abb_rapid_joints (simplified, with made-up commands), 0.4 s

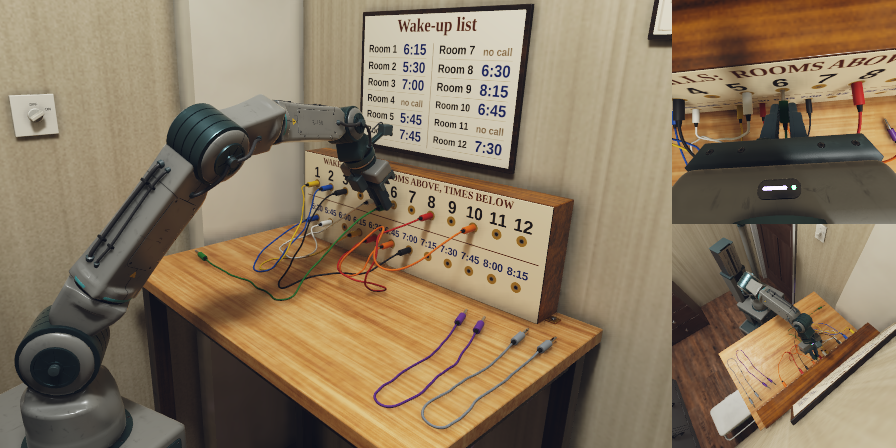R joints 48 33 46 73 -35 50 19, 705 -230 166, 54 -18 -82, -32 -95 0, 13. Torso joints 304. Camera -378 -719 497, 83 47 -31, 49 -87 2
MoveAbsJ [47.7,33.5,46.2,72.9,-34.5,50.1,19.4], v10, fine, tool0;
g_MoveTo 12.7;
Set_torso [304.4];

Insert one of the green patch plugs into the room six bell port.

MoveAbsJ [44.6,36.8,44.8,67.5,-36.0,51.0,19.0], v60, fine, tool0;
g_MoveTo 0.0;
